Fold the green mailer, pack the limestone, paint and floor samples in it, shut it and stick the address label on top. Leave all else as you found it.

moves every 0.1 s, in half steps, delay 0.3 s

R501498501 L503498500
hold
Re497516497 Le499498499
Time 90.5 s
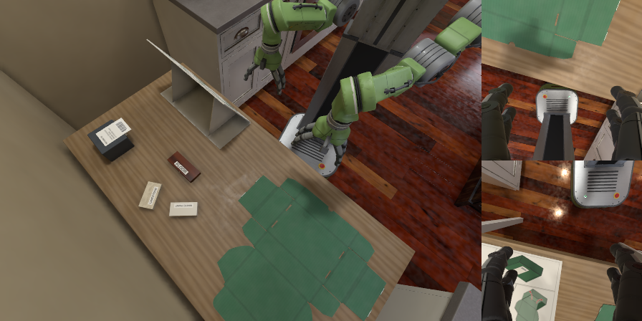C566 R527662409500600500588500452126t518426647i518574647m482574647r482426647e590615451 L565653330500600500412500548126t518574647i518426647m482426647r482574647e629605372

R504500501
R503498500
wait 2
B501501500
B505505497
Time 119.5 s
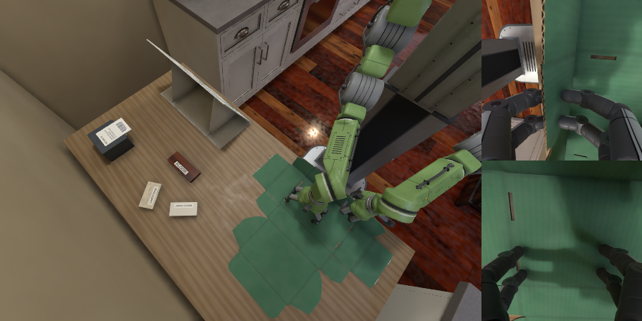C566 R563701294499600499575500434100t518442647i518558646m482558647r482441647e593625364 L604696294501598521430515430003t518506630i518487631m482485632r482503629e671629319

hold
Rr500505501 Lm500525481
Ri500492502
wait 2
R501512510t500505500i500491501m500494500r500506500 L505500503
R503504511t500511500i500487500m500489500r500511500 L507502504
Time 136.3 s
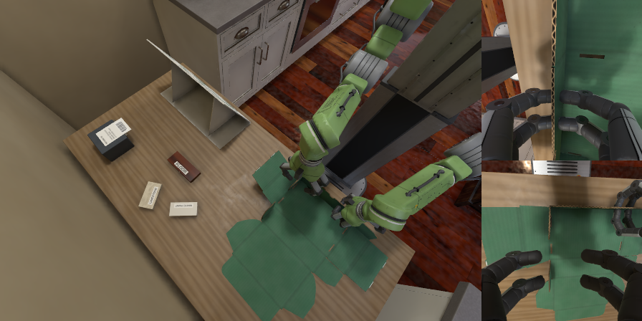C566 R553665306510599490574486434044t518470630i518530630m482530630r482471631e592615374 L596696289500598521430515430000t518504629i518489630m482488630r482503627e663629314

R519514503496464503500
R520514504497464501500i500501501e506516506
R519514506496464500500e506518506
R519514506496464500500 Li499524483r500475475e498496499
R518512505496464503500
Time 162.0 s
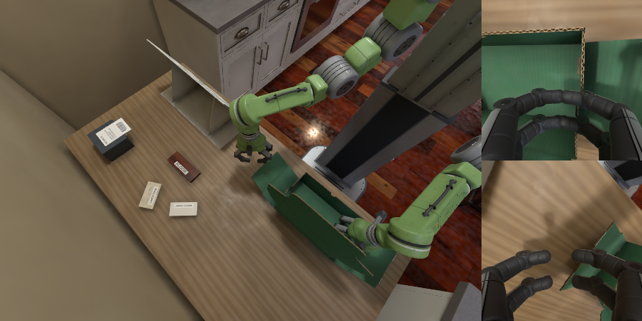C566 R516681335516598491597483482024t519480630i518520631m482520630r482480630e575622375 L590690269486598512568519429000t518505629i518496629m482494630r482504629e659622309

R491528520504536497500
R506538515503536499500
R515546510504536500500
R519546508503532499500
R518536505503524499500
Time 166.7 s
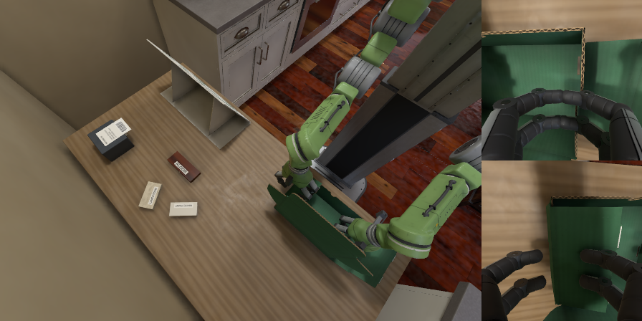C566 R552684306515598486570480432047t519469632i518532630m482532630r482471631e592622375 L590690269486598512568519429000t518505629i518496629m482494630r482504629e659623308

R508530493507500508500t500501499i500501502m500500501
R506532494511500513500i500499502m500499502
R504532497515500515500i500497502m500498502
R501528498515500515500i500496501m500497501
R501524498513500514500i500492499m500493499r500503499
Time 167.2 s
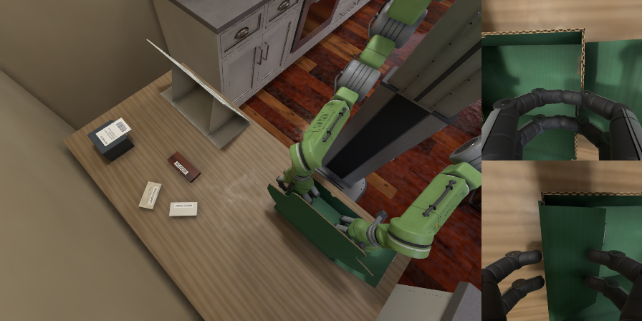C566 R554692305511599489571485431053t519469631i518538630m482537630r482469631e592624374 L590690269486598512568519429000t518505629i518496629m482494630r482504629e659623308

R501514498508500511500t500502500i500490498m500491498r500506498
Ri500493498
Rt500503500i500495499r500506499
Ri500496499r500507499
Rt500502499
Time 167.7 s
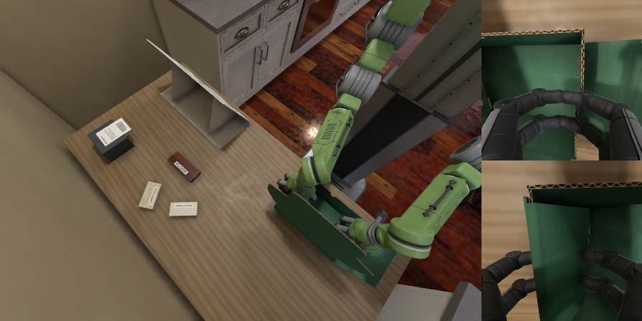C566 R554697305500600500572500430045t519470631i518530630m482529629r482470630e593625370 L590690269486598512568519429000t518505629i518496629m482494630r482504629e659623309

Rt500501500i500499500m500500501r500504500
Rt500499500i500501500m500501501r500502500
Rt500502499i500498499m500499500r500505498
R500500500t500506498i500493498m500494498r500511496
R499500502t500509496i500489497m500490497r500515495
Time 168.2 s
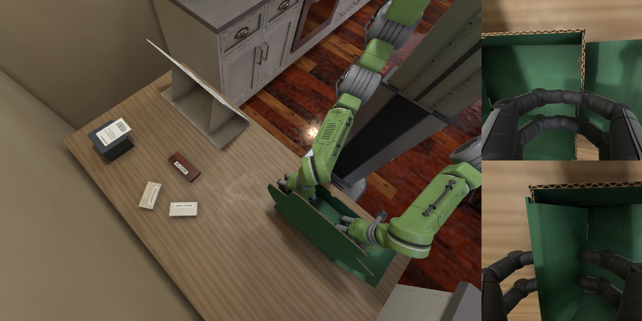C566 R554697305499600500572500430041t519471631i518528630m482528629r482472630e593625371 L590690269486598512568519429000t518505629i518496629m482494630r482504629e659623309

Rt500509496i500489497m500489497r500515495
R500498500t500508497i500490498m500491498r500514496
R499498502500500500500t500506498i500492498m500492498r500512496
R499498502t500506499i500492498m500492498r500512496
R500496500t500507499i500491498m500491498r500513496
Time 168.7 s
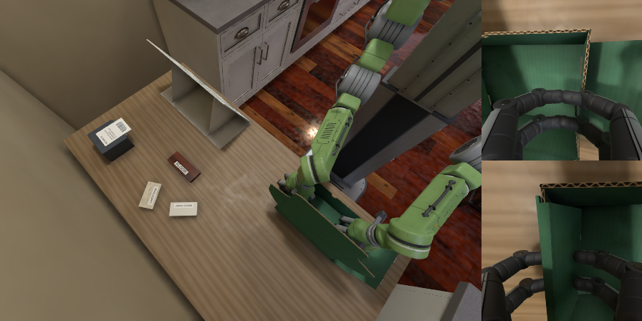C566 R554698305500600500572500430026t519479628i518520628m482520627r482479628e593625371 L590690269486598512568519429000t518505629i518496629m482494630r482504629e659623308

R500496500t500508498i500491498m500491498r500514495
R500498500t500508498i500490497m500490497r500514494
R499498502r500515493
R499496502t500508497i500489496m500489496r500516493
R497496501t500508497i500488495m500488495r500516492
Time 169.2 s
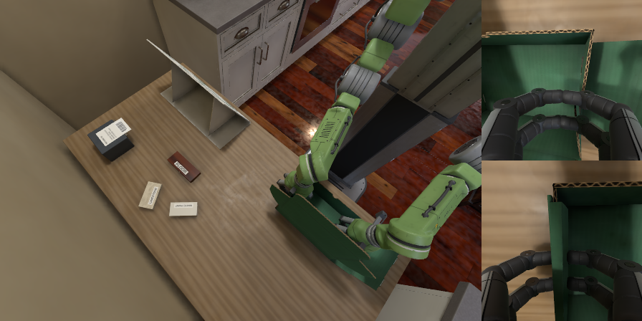C566 R553697306500600500571500430011t519486627i518513627m482513627r482486627e593625371 L590690269486598512568519429000t518505629i518496629m482494630r482504629e659623308

R496498503t500508496i500487494m500487494r500517491
R495498504t500508495i500486492m500486492r500517489
R497498505t500508494i500485491m500484491r500518488
R496498507t500508494i500484490m500483490r500518487
R493498508t500509494i500483490r500519487
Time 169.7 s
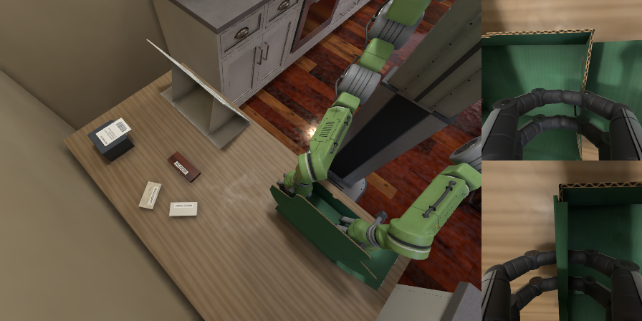C566 R552697307500600500571500430005t519490628i518511629m482511629r482490629e593625372 L590690268486598512568519429000t518505629i518496629m482494630r482504630e659623308

R494500506i500482489m500482489r500520486
R497506505504500505500t499510493m500481488r500520485
R498510504508500507500i500481488m500480487r500521484
R498514504510500507500t500511492i500480487
R498516504509500509500m500479487r500522483
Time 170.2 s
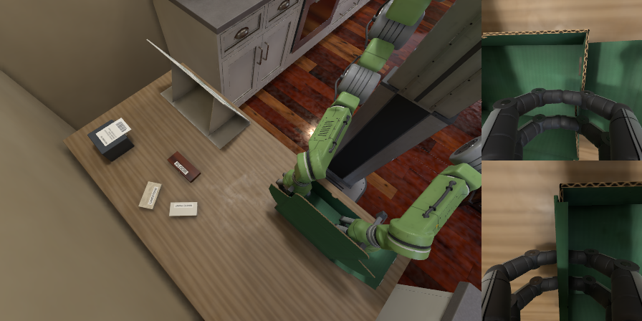C566 R551697307499600500571500430005t519490628i518511629m482511629r482490629e593625372 L590690268486598512568519429000t518505629i518496629m482494630r482504630e659623308

R500518504m500479486r500523482
R500520504505500503500t500512491i500479487
Ri500478485m500478485r500523483
hold
hold
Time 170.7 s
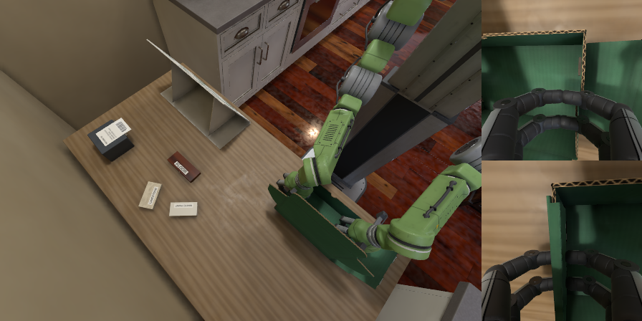C566 R551698307493600505571509430005t519490628i518511628m482511628r482490629e593625370 L590690268486598513568519429000t518505629i518496629m482495630r482504630e659623308

R499516506501500498500t500509494i500483490m500483490r500518489
R499512506499500497500t500503499i500494498m500494498r500506498
R499506506498500495500t500499500i500500501m500500501r500501500
R499502506498500495500t500499500i500501500m500501500r500499500
R500494504497500496500t500498500i500502500m500502500r500498500
R501482503495500497500t500497500i500502500m500502500r500497500
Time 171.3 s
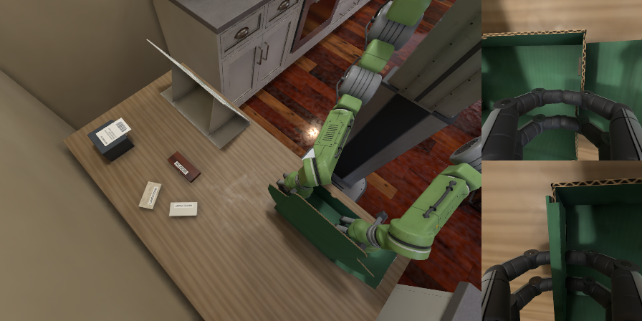C566 R551698307493600505571508430005t519489628i518511628m482511628r482489629e593625370 L590690268486598513568519429000t518505629i518496629m482495630r482504630e659623308

R501460503491500500500t500495500i500504500m500504500r500494500
R501442503488500505500t500495501i500506501m500506501r500494501
R503438499487500507500t499496502m500505502
R508446493488498505500i500503502
R516466484493500505500m500501501r500499501
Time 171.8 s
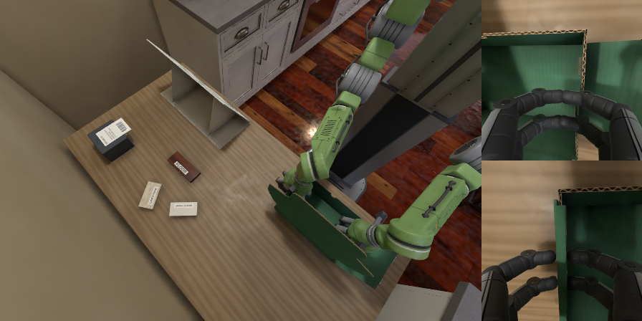C566 R551694308496600500571503430013t519485628i518514629m482514628r482486629e594625373 L590690268486598512568519429000t518505629i518496629m482494630r482504630e659623308

R523486478495500504500r500499501
R521502477
R518512484497500501500
R509520491
R503526499
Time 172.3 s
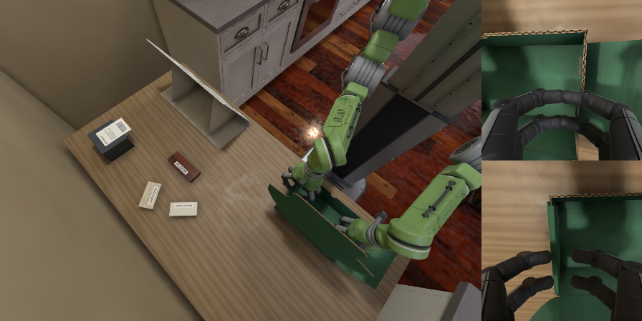C566 R554682305491599491572500430022t518481630i518519631m482519630r482482630e597623377 L590690268486598513568519429000t518505629i518496629m482495630r482504630e659623308

R502528501
R502524501
R504524502t500498503
R504524502
Rt500497506
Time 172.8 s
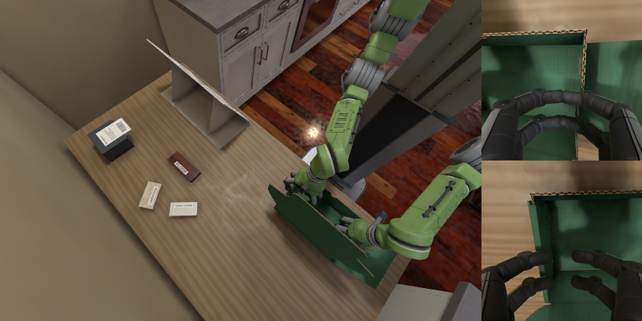C566 R556687302490599490571500430021t518482628i518519631m482519630r482481631e597624377 L590690268486598512568519429000t518505629i518496629m482495630r482504630e659623308

Rt501497507
Rt501496508
hold
R504520505t500491508i500503500m500504500r500496500
R500502509t500489508i500505500m500505500r500495500
